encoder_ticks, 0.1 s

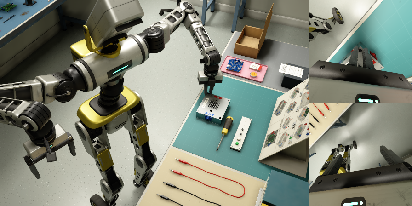R joints 10 111 12 112 118 -102 26, 310 -394 1199, 0 0 -100, 0 -100 0, 110. L joints 95 113 -119 129 72 -73 164, 214 431 908, 0 0 -100, 58 82 0, 15. Torso joints 473. Base. Camera 936 -515 2005, -54 45 -71, 65 76 -2
2163,3308,2188,3324,3392,887,2339,110,3124,3332,695,3519,2869,1222,3917,15,473,0,0,2048

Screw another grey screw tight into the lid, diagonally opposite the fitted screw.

2163,3308,2188,3324,3392,887,2339,110,3123,3332,696,3519,2870,1223,3912,0,473,0,0,2048
